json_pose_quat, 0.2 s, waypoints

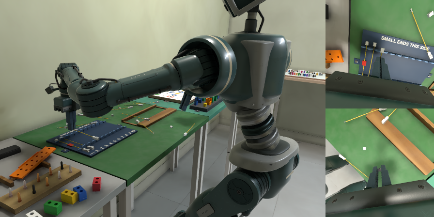R 351 -70 69, 11 36 -93, 95 -30 -1, 10. L 485 418 57, 0 1 -100, 26 -97 -1, 1. Base. Camera -419 870 446, 66 -69 -30, -71 -70 4
{"right": {"position": [0.351, -0.070, 0.069], "rotation": [0.117, -0.792, -0.579, -0.152], "gripper": 0.010}, "left": {"position": [0.485, 0.418, 0.057], "rotation": [0.004, -0.992, -0.129, -0.003], "gripper": 0.001}, "base": [0.000, 0.000, 0.000]}

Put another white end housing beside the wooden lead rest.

{"right": {"position": [0.357, -0.055, 0.065], "rotation": [0.144, -0.667, -0.720, -0.127], "gripper": 0.000}, "left": {"rotation": [0.004, -0.992, -0.127, -0.003], "gripper": 0.000}}
